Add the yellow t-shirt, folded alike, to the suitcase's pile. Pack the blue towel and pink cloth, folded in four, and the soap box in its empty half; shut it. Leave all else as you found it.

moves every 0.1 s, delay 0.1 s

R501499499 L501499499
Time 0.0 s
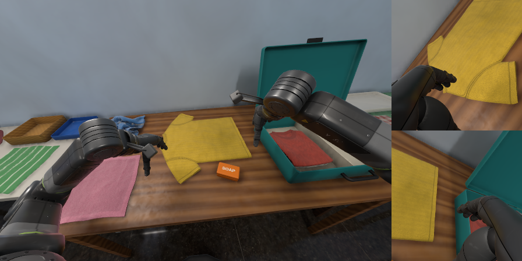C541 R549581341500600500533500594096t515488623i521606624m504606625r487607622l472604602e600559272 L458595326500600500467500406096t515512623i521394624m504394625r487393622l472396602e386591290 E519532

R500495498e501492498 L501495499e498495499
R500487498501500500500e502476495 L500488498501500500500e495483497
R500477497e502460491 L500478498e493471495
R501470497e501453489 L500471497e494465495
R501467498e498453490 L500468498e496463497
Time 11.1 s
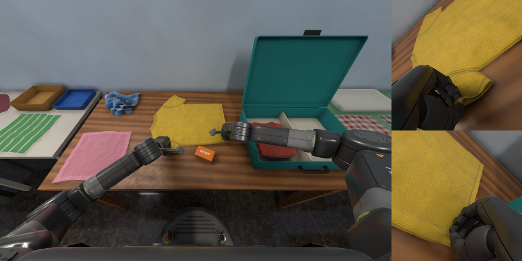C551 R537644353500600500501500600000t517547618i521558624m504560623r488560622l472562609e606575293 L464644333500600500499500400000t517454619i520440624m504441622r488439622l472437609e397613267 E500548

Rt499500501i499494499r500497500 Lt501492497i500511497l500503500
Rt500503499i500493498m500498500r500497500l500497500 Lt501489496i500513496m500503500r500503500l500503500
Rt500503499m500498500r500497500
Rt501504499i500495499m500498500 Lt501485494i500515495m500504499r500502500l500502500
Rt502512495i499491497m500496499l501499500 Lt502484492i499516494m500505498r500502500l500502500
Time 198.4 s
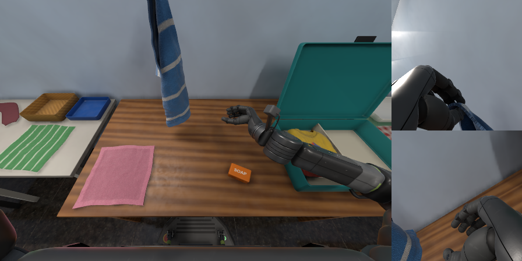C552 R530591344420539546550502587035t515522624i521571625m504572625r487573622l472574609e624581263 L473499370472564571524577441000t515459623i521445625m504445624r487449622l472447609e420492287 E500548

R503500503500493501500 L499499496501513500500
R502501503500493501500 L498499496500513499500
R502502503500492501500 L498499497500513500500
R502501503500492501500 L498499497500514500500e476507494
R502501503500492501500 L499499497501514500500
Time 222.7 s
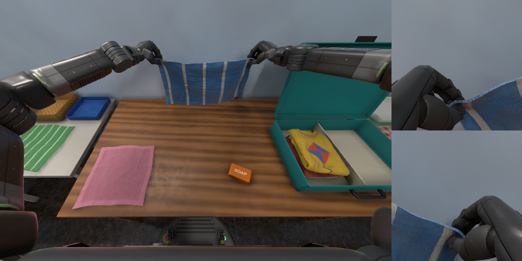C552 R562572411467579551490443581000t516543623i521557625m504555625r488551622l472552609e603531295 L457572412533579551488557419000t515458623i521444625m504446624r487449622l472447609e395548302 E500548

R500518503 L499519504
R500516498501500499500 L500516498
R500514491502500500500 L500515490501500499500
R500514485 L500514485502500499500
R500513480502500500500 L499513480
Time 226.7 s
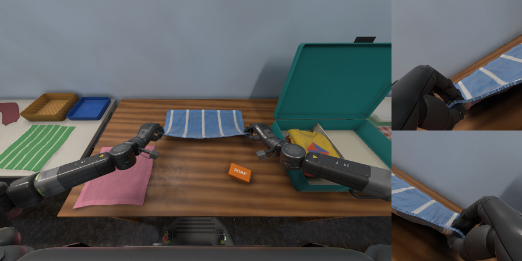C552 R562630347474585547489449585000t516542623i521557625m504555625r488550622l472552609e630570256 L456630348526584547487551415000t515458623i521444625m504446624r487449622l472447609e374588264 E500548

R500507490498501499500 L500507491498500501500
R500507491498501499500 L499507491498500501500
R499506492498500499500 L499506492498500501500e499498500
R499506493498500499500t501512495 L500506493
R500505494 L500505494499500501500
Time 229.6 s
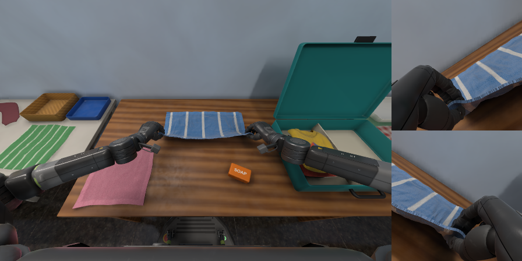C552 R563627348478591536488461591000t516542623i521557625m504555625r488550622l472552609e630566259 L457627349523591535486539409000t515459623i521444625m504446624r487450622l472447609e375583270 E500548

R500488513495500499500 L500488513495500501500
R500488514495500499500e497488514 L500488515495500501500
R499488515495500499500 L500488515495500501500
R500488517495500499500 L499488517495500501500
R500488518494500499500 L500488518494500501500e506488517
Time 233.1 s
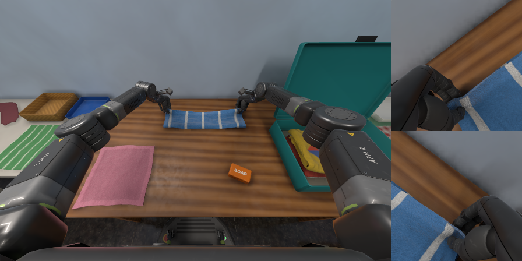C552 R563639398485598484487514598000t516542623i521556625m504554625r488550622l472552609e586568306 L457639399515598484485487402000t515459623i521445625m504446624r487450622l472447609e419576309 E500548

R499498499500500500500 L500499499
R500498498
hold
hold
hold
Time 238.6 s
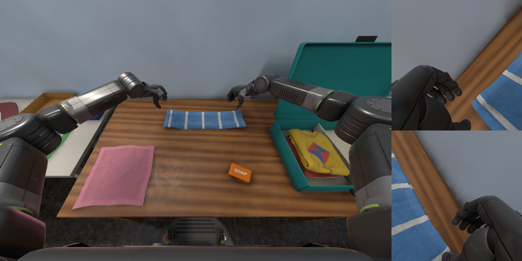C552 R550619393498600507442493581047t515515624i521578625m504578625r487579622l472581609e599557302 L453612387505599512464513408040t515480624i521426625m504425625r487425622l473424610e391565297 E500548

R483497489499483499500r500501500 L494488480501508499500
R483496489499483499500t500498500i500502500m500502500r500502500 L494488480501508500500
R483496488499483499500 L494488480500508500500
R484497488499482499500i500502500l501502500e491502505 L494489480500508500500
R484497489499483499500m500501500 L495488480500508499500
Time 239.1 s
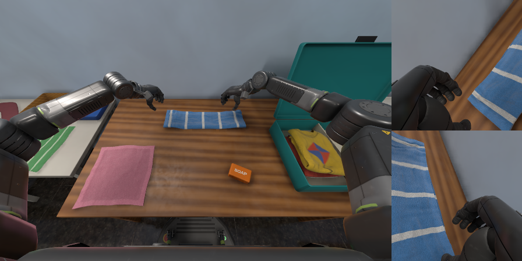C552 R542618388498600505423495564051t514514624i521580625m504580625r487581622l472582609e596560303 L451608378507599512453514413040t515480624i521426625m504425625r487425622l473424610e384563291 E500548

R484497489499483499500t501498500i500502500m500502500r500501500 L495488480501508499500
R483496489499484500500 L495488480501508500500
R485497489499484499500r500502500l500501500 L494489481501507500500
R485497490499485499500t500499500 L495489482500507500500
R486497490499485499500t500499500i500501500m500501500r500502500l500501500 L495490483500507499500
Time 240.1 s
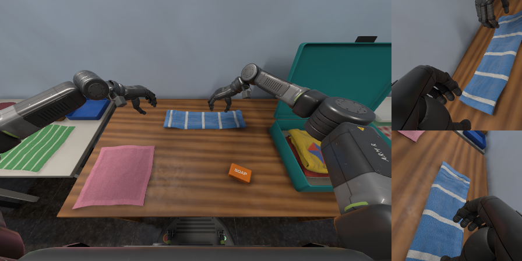C552 R528617379499600501402499519058t515511624i521584625m504583625r487584622l473586609e586561308 L446599362511599513435517426040t515480624i521426625m504425625r487425622l473424610e374559279 E500548

R492499493499491500500t500499500 L497493489500505500500
R493498494499492500500 L498494490500504500500
R494498495500493499500 L498495492500503500500
R496498497 L499497494
R499498498500498500500
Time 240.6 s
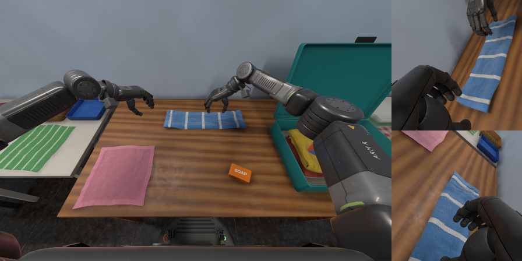C552 R524617377500600500400500505059t515510624i521584625m504584625r487584622l472587609e582562310 L444597358512598512430517431040t515480624i521426625m504425625r487425622l473424610e372559276 E500548

hold
R501499499
hold
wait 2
R502499499 L502498499
hold
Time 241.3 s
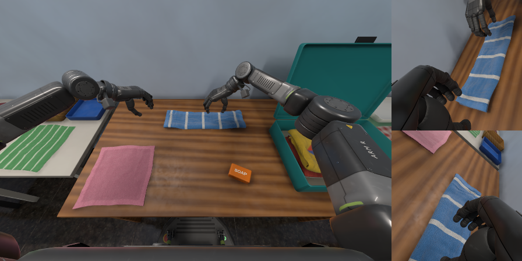C552 R524617377500600500400500504059t515510624i521584625m504584625r487584622l472587609e582562310 L444596358512599512430517431040t515480624i521426625m504425625r487425622l473424610e372559276 E500548

hold
hold
L501499499 B501500500
B508500500
B520500501
B529500501
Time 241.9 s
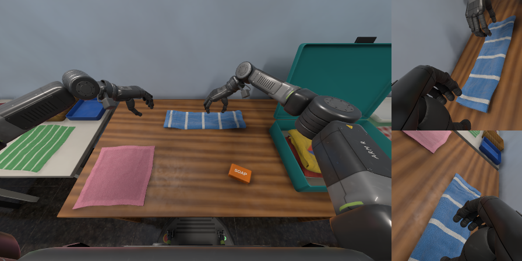C551 R525616378500600500400500504059t515510624i521584625m504584625r487584622l472587609e582562313 L445596358512598513430518431040t515480624i521426625m504425625r487425622l473424610e372559279 E500548

B529500501
L501501503 B519500500
R501498498
hold
hold
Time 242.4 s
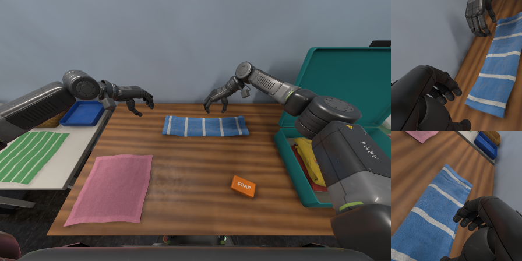C552 R524617376500600499400500504059t515510624i521584625m504584625r487584622l472587609e583562307 L445597356512599512430517431040t515480624i521426625m504425625r487425622l473424610e371558273 E500548

hold
hold
hold
hold
hold
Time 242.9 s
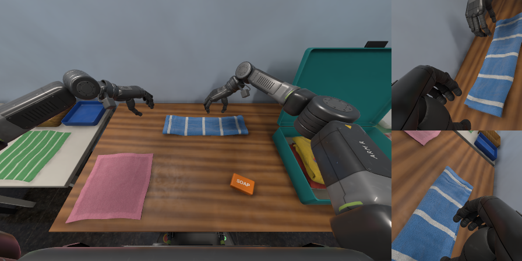C552 R524617377500600500400500504059t515510624i521584625m504584625r487584622l472587609e582562310 L445597358512599512430517431040t515480624i521426625m504425625r487425622l473424610e372559276 E500548

hold
hold
R500500499
R497502499
R493504498
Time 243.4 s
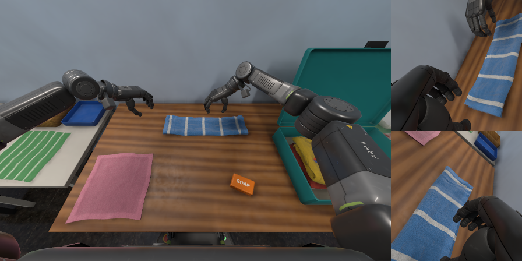C552 R524617377500600500400500504059t515510624i521584625m504584625r487584622l472587609e581562310 L445596358512598512430517431040t515480624i521426625m504425625r487425622l473424610e372559276 E500548

R490506497500499500500
R488508497
R487511497500499500500
R485513496500499500500
R486515496
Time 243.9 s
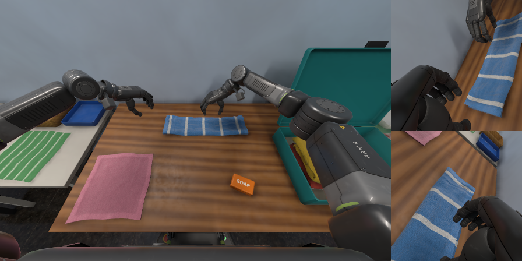C552 R519621376500600500400500503059t515510624i521584625m504584625r487584622l472587609e578565311 L445597358512599512430517431040t515480624i521426625m504425625r487425622l473424610e372559276 E500548

R486516497501499500500
R488518497
R490518497500499500500
R493519498
R496519499
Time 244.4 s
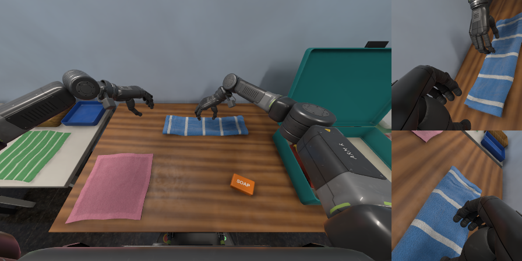C552 R512631375500600500400500501059t515510624i521584625m504584625r487584622l472587609e572570311 L445597358512599512430517431040t515480624i521426625m504425625r487425622l473424610e372559276 E500548

R498519499
R500519499
R500517499
R500516498
R500513499e493504500
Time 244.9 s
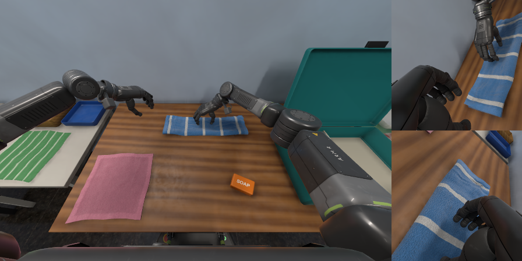C552 R511639375500600500400500501059t515510624i521584625m504584625r487584622l472587609e568575311 L445597358512599512430517431040t515480624i521426625m504425625r487425622l473424610e372559276 E500548

R501510499
R501506499
Rm500501500
Ri499501500
Rm501502501
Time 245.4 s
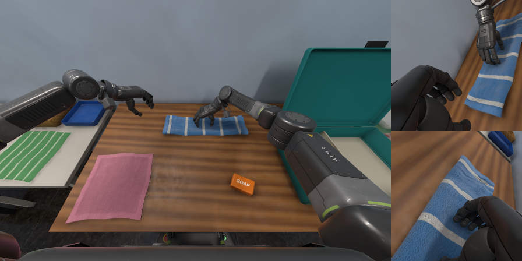C552 R511642376500600500400500501059t515510624i521584625m504584625r487584622l472587609e567575311 L445596358512598512430517431040t515480624i521426625m504425625r487425622l473424610e372559276 E500548

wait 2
Rt500504500i500498500m500499500r500495500l500495500
Rt500511500i500495500m500498500r500494500l500494500
Rt500517499i500491500m500496500
Rt501516498i500491499m500495500r500496500l500497500
Rt501513498i500491499m500494500r500495500l500496500
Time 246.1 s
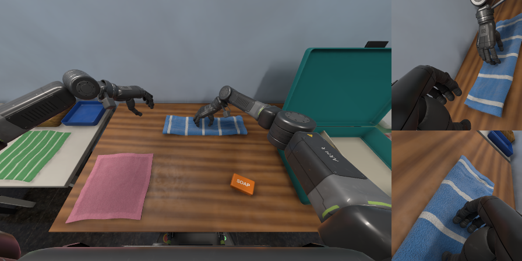C552 R511642376500600500400500502041t515523624i521578625m504580625r487578622l472580609e567575311 L445596358512598512430517431040t515480624i521426625m504425625r487425622l473424610e372559276 E500548

Rt500506499i500493499m500494500r500493500l500494500
Rt500501500i500496500m500496500r500496500
Rt500495501i500500501m500499500r501500500l500500499
Rt499490502i500504501m500502501r500505500l500505500
Rt499489501m500503500r500505500
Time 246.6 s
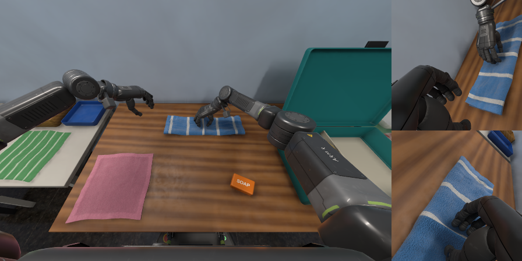C552 R511642376500600500400500501035t515524624i521574625m504575625r488575622l472577609e567575311 L445596358512598512430517431040t515480624i521426625m504425625r487425622l473424610e372559276 E500548

Rt499490501i500505500m500503501
Rt500492500i500505500m500503501l500501500
Rt500493500
Ri500504500m500503501
Rt500503500i500499500m500500501r500495500l500495500
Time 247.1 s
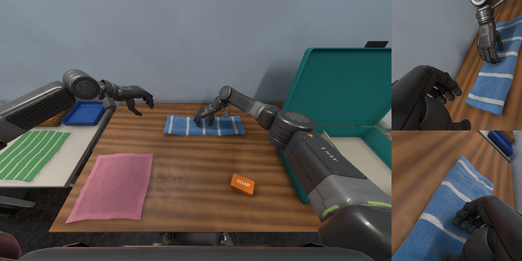C552 R511642376500600500400500502048t515514624i521578625m504577625r487578622l472580609e567575311 L445596358512598512430517431040t515480624i521426625m504425625r487425622l473424610e372559276 E500548

Rt501512499i500495500m500498500r500494500l500494500
Rt501518497i500492499m500496499
Rt501518497i500491499m500496499
Rt501513498i500492499m500495500r500497500l500497500
Rt501506499r500496500l500496500
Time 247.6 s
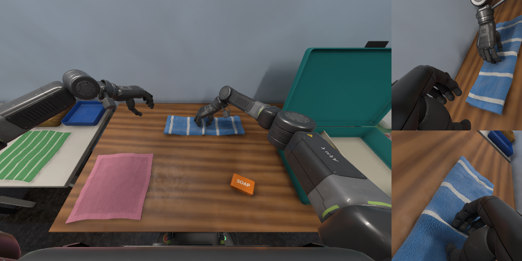C552 R511642375500600500400500501021t516534622i521569624m504572624r487571622l472573609e567575311 L445596358512599512430517431040t515480624i521426625m504425625r487425622l473424610e372559276 E500548

Rt500505499i500494499m500496500r500496500l500495500
Rt500501500i500496500m500497500r500496500l500496500
Rt500503500i500495500m500497500r500497500l500497500
Rt500501500i500497500r500497500l500498500
Rt501506499i499494499m500496500r500497500l501498500
Rr500497500l501497500
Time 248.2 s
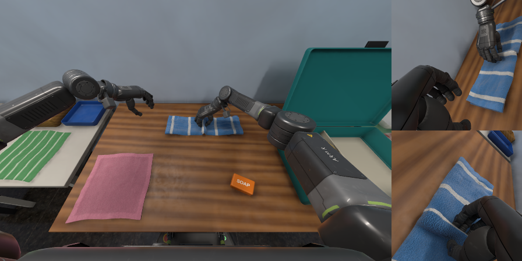C552 R511642375500600500400500501015t516536622i521565625m504567624r487565622l472567609e567575311 L445596358512598512430517431040t515480624i521426625m504425625r487425622l473424610e372559276 E500548

Rt501507499i500494499m500496500
Rt500507498i500494499m500497500r500497500l500497500
Rt501508498i500494499m500496500
Ri500493498r500497500l500498500
Rt501508497m500496499l500498500
Rt501509497i500493498r500497499l500498500
hold
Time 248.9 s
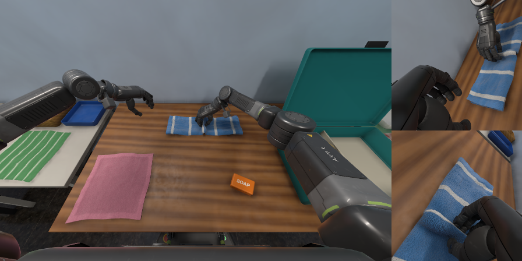C552 R511642375500600500400500501009t516538622i521562624m504563624r487561622l473561609e567575311 L445596358512598512430517431040t515480624i521426625m504425625r487425622l473424610e372559276 E500548

hold
hold
Rm500497499
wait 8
R502498498
R502494499
R502490499
R501487499i499493498r500498500
R501485498
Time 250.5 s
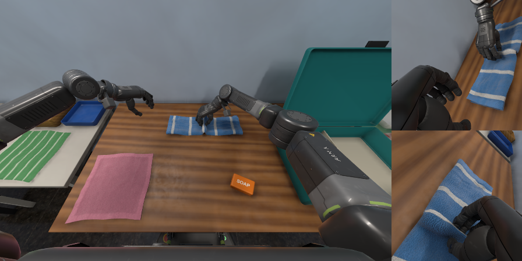C552 R511639375500600500400500501009t516538622i521562625m504563624r487560622l473561609e569574311 L445596358512599512430517431040t515480624i521426625m504425625r487425622l473424610e372559276 E500548

R501483498
R501482499l500499500
R500480499t501510497
R500479499m500497499
R501478499i500493498
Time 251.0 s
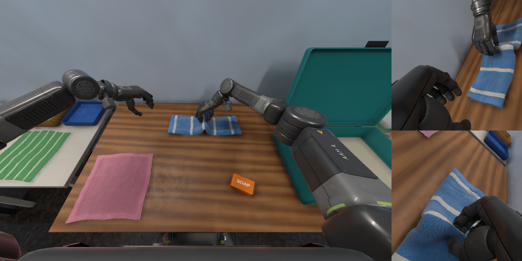C552 R511630375500600500400500501009t516539622i521562625m504563624r487560622l472560609e572570311 L445596358512598512430517431040t515480624i521426625m504425625r487425622l473424610e372559276 E500548

R501477499m500496499r500498499
R501476499i500492498e504486502
R501475498e504485502
R501475499t501510496r501498500l500499500e504486500
R501474499t501511496m500496499e503488501
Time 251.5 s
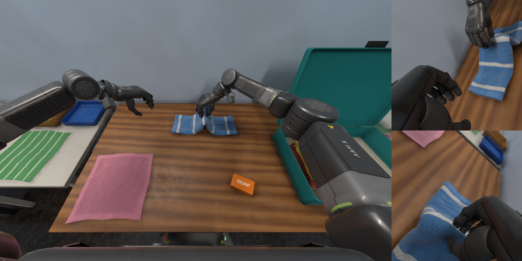C552 R511619375500600500400500501008t516538622i521562625m504562624r487559622l472560609e574564312 L445596358512598512430517431040t515480624i521426625m504425625r487425622l473424610e372559276 E500548

R501474499e502488501
R501474498e502488501
R501473498i500492497r500498499e502487501
R501474498e501488501
R501474498e501488501
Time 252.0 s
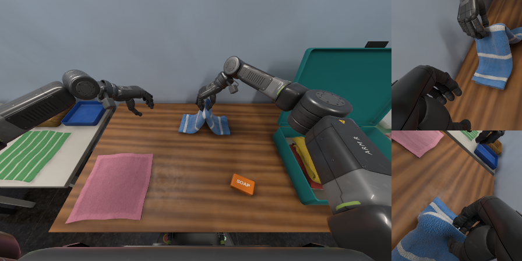C552 R511607375500600500400500501008t516538623i521561625m504562625r488559622l472559609e576558312 L445597358512599512430517431040t515480624i521426625m504425625r487425622l473424610e372559276 E500548

R501475498i499492498e501488500
R501475497e502488499
R501476497500501501500e502488500
R501476496r500498500
R501477496500501500500i500491497l500499500
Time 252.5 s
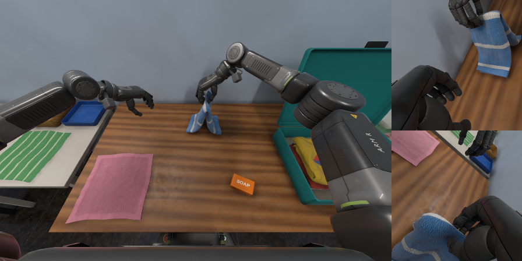C552 R511597374500600500400500502008t516538623i521561625m504562625r487558622l472559609e578552312 L445597358512598512430517431040t515480624i521426625m504425625r487425622l473424610e372559276 E500548

R501479496m501496499
R501480497500501500500t501512496
R501481497
R501482497
R501483497500501500500
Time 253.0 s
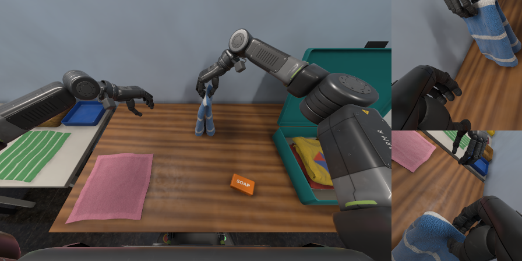C552 R511588373500600500400500503008t516538623i521561625m505561625r487558622l472558609e578548312 L445597358512599512430517431040t515480624i521426625m504425625r487425622l473424610e372559276 E500548

R501485497
R501486497
R501488497
R501490497
hold
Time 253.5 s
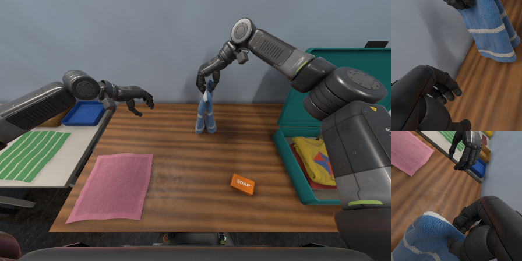C552 R511582372500600500400500504008t516538623i521561625m505561625r487558622l472558609e579545312 L445597358512599512430517431040t515480624i521426625m504425625r487425622l473424610e372559276 E500548

hold
R501498499
hold
hold
hold
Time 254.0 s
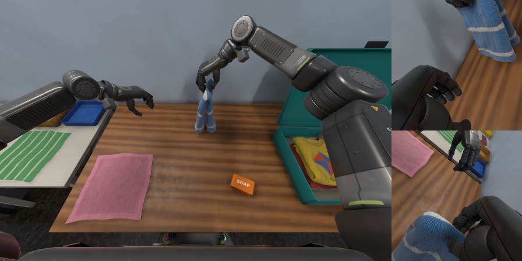C552 R511582372500600500400500504008t516538623i521561625m505561625r487558622l472558609e579545312 L445597358512599512430517431040t515480624i521426625m504425625r487425622l473424610e372559276 E500548

hold
hold
hold
hold
hold
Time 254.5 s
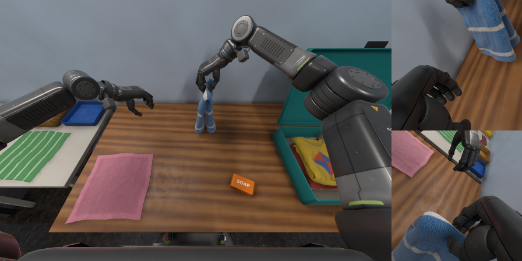C552 R511582372500600500400500504008t516538623i521561625m505561625r487558622l472558609e579545312 L445597358512599512430517431040t515480624i521426625m504425625r487425622l473424610e372559276 E500548

hold
hold
hold
hold
hold
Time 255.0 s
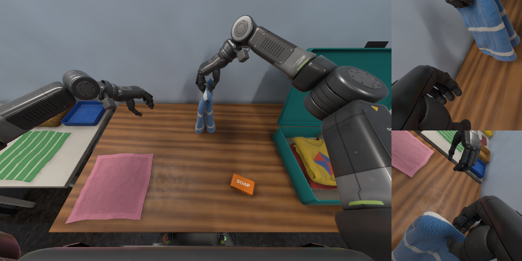C552 R511582372500600500400500504008t516538623i521561625m505561625r487558622l472558609e579545312 L445597358512599512430517431040t515480624i521426625m504425625r487425622l473424610e372559276 E500548

hold
hold
hold
hold
hold
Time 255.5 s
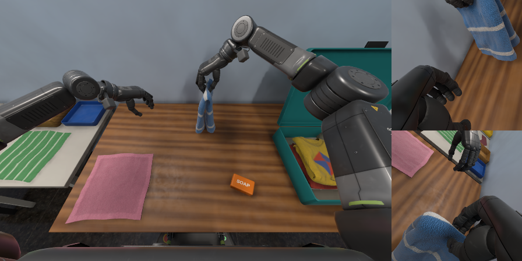C552 R511582372500600500400500504008t516538623i521561625m505561625r487558622l472558609e579545312 L445597358512599512430517431040t515480624i521426625m504425625r487425622l473424610e372559276 E500548

hold
hold
R502497498500503501500 L501498498500501500500
R504495496500505501500 L502497498
R506494495501506501500 L502497497500502499500
R506493494501506501500e513495495 L503497497501502499500
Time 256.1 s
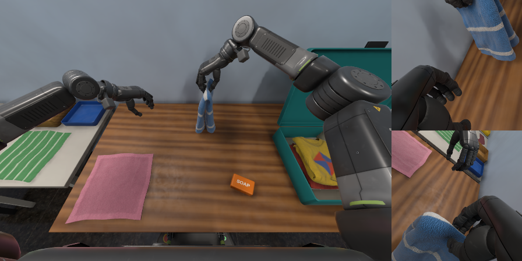C552 R512581371499600500400499508008t516538623i521561625m505561625r487558622l472558609e582545310 L445596357512599512429517432040t515480624i521426625m504425625r487425622l473424610e372559276 E500548

R506493495500507502500e514495494 L502497497501503499500
R506491494500508502500 L503496497501503500500
R508492494500509502500 L503496497500503499500
R508490494501510502500 L503495497501503499500
R509491493501511502500 L503496496501504499500
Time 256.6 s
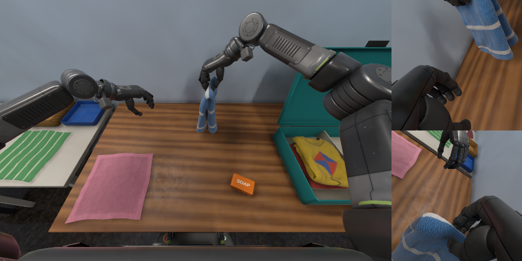C552 R515577369497600501403496523008t515538623i521561625m505561625r487558622l472558609e589542307 L446595356515598512426519436040t515480624i521426625m504425625r487425622l473424610e372559275 E500548

R509490492501511502500 L503496495501504499500
R510490492500511502500m500495498 L503495496501504499500
R510489492500512502500 L503495496501504499500
R511489492501513502500 L503495496501504499500
R511489492501514502500 L504495496500505499500
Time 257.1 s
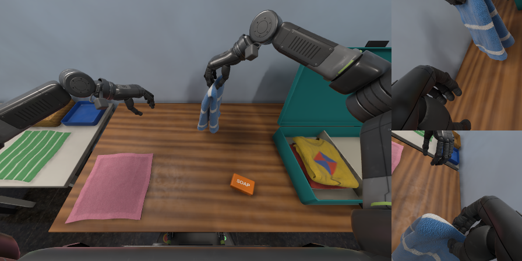C552 R518573366494600502408494539008t515538623i521561625m504561625r487558622l472558609e598539302 L447593355517598513422521441040t515480624i521426625m504425625r487425622l473424610e371559275 E500548

R512490491501514502500r500498499e517488486 L504495496500505498500
R512490491501514502500e517488485 L504495495501505498500
R512490491501514502500 L503495495501505498500
R512491491501514502500 L503496495501505499500
R513490492502515502500 L504494496501505499500
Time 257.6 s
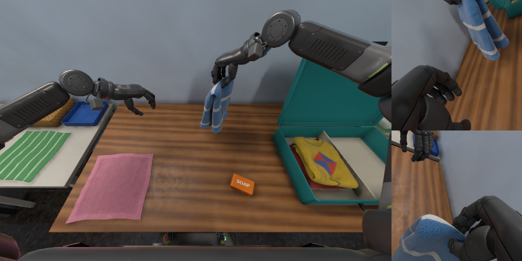C552 R524569363492600506420490559008t514538623i521561625m504561625r487558622l472558609e606535295 L448592353521597512418524448040t515480624i521426625m504425625r487425622l473424610e371560275 E500548

R514491492502516502500 L504495495501505499500
R514491492501516502500 L504495495501505498500
R513492492501515501500 L504495495501505498500
R513492492501515501500 L503494495501505498500
R513493492502515501500 L503494495501506499500
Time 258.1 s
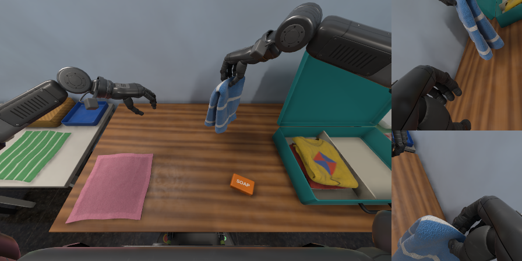C552 R530566359491599510438486577008t513538623i521561625m504561625r487558622l472558609e612532288 L450590352525596512415527455040t515480624i521426625m504425625r487425622l473424610e371561275 E500548

R514493492502515501500 L503495495501506499500
R514493492502515501500 L504495496501505499500
R514493492502515501500e507493489 L504495496500504498500
R513494493502514501500e507493489 L503495496500505499500
R513494493502513501500 L503496495501505499500
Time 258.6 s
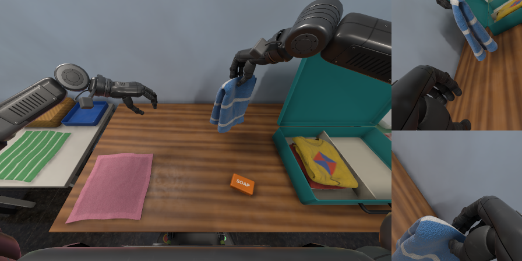C552 R536563356493598516459483590008t513538623i521561625m504561625r487558622l472558609e616529283 L452588350528595511412530463040t515480624i521426625m504425625r487425622l473424610e372561276 E500548

R512495494502513500500 L503496496501505499500
R512495494502513500500 L503495496501504498500
R511495494502512500500 L503495496501504499500
R511495494502512500500 L503496496501503499500
R510496494502511500500 L503496496501503499500
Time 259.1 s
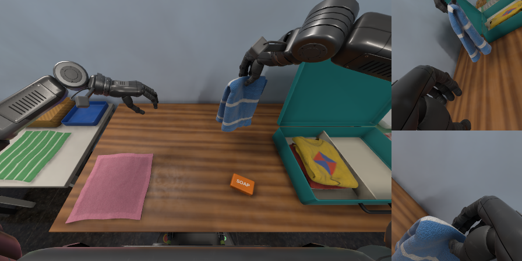C552 R542561354496598520479479596008t513538623i521561625m504561625r487558622l472558609e617528280 L453586348530595510410532470040t515480624i521426625m504425625r487425622l473424610e372562277 E500548

R510497495501510500500 L502496497500503499500
R509497495501509500500 L502496497500503499500
R509497496501508500500 L502497497500503499500
R508497496502508500500 L502497497501503499500
R507497496501507500500 L501497497
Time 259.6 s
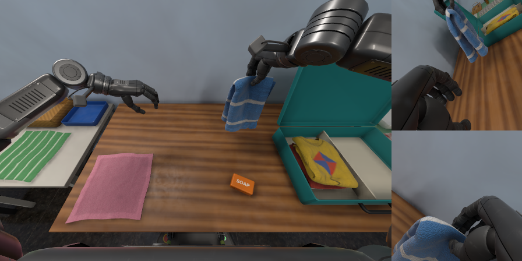C552 R546560352499597523494477597008t513538623i521561625m504561625r487558622l472558609e618528279 L454585347532594509409534474040t515480624i521426625m504425625r487425622l473424610e373562277 E500548

R506498496501506500500 L501497497500502500500
hold
hold
hold
hold
